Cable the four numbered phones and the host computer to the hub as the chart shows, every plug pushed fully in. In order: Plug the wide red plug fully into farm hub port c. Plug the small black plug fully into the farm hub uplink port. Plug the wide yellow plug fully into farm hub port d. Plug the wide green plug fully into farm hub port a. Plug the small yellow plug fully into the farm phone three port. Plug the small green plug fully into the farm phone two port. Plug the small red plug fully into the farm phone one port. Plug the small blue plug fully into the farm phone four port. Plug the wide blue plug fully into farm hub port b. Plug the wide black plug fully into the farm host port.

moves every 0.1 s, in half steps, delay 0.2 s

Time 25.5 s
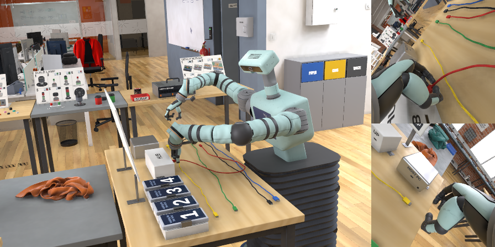C516 R473638757500600500404500473014t514521590i514558591m505537563e540594824 L477663668500600501527501404001t515471591i516453592m505464562e544612608

Lt500500499i500501499
Lt500496498i501504498
Lt500493496i501507495m500500498
Lt501490495i502509494m500500497
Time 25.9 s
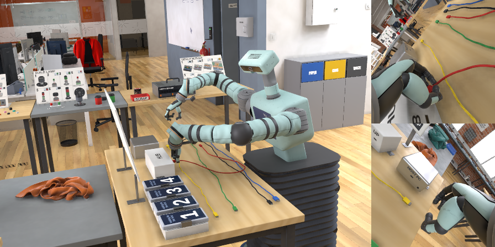C516 R473638757500600500404500473014t514521590i514558591m505537563e540594824 L477663668500600501527501404000t515470592i516455593m505464562e544612608

L503498500i502508495
Lm500500497
Lm500500497
hold
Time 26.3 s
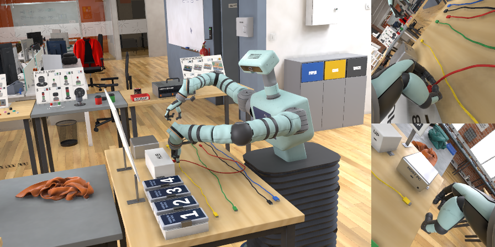C516 R473638757500600500404500473014t514521590i514558591m505537563e540594824 L477663668500600501527501404000t515469590i516456592m505464560e544612608

L503496500m500500497
hold
L499496499
L497496497m500500498
L496496496
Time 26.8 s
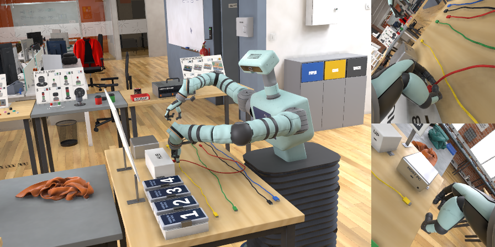C516 R473638757500600500404500473014t514521590i514558591m505537563e540594824 L477663668500600501527501404000t515469590i516456592m505463556e544612608

L495496494
L492498494t500492496m500499499
L491500492
L489500491
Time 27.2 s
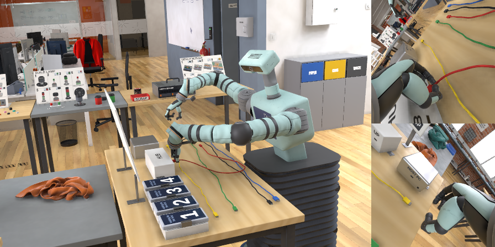C516 R474638757500600500404500473014t514521590i514558591m505537563e540594824 L476662668500600501526501404000t515469590i516456592m505463554e543612608

L489498491
L489496491
L491496492
hold
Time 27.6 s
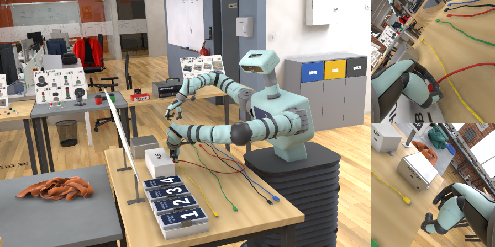C516 R473638757500600500404500473014t514521590i514558591m505537563e539595824 L475663667500600500526501404000t517469590i516456591m505462553e543613609

hold
hold
L499498496
L503496500t499495497i501504497m500500502
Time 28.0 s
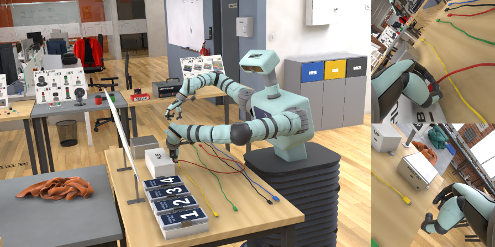C516 R474638757500600500404500473014t514521590i514558591m505537563e539595824 L475663667500600501526501404000t517469590i516456591m505462553e542613610

L504496502t498500499i500497499m500501506
L506496500t498504500i499492500m500501507
Lt498504500i499492500m500500505
Lt498504500i499493501m500500504
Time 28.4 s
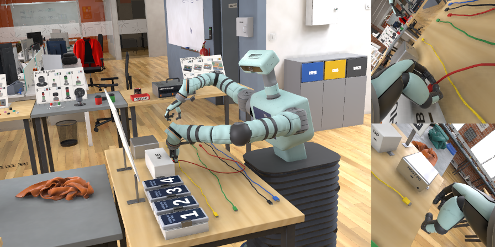C516 R473638757500600500404500473014t514521590i514558591m505537563e539595824 L475663667500600500527501404000t516470590i516455591m505463557e543613609

L504490499t498503500i499497500
L506482497
L511470501i500501500
L515464502
